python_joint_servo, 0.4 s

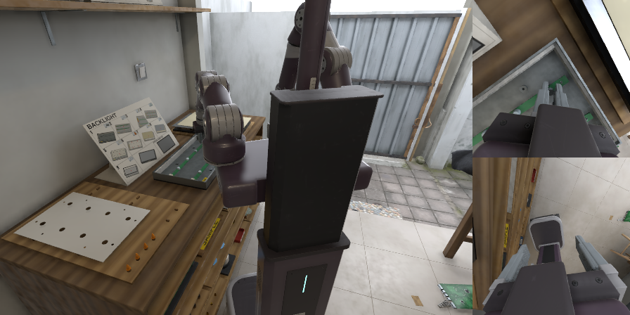R joints -17 28 2 136 0 15 17, 335 -104 152, 0 0 -100, 0 -100 0, 94. L joints 3 69 13 51 -7 32 18, 653 232 40, 26 7 -96, 27 -96 0, 14. Torso joints 764. Base. Camera -607 278 637, 85 -16 -50, -19 -98 -1
right.servo_j([-0.302, 0.485, 0.029, 2.368, -0.002, 0.260, 0.304])
right.gripper.move(0.094)
left.servo_j([0.048, 1.198, 0.224, 0.893, -0.116, 0.560, 0.314])
left.gripper.move(0.014)
torso.move(0.764)
base.move(0.000, 0.000, 0.000)

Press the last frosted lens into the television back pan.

right.servo_j([-0.302, 0.488, 0.028, 2.364, -0.002, 0.262, 0.304])
left.servo_j([0.049, 1.242, 0.220, 0.863, -0.118, 0.548, 0.315])
left.gripper.move(0.001)
